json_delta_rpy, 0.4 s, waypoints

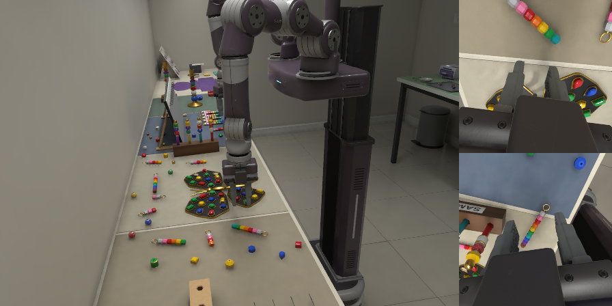R 303 -275 151, -1 0 -100, -90 -43 1, 50. L 349 377 75, 0 -1 -100, 100 -9 0, 30. Base. Camera 470 1239 599, -10 -91 -40, -99 14 -6

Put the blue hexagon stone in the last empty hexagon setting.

{"right": {"position": {"x": -0.6, "y": 0.0, "z": 0.1}}, "left": {"position": {"x": -1.6, "y": 135.5, "z": -24.5}, "rotation": {"roll": 0.3, "pitch": 0.2, "yaw": 3.4}}}
